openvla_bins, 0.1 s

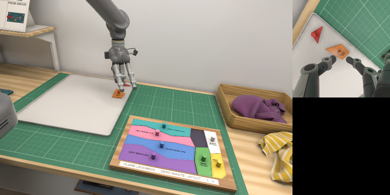R -139 -83 915, -5 89 46, 47 43 -77, 29, tips 0 -28 176, 30 125 157, 0 25 178, -30 123 158. Camera 485, 8 -86 -50

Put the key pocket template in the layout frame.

127 130 130 128 128 128 50 128 128 128 128 128 128 128 128 128 128 128 128
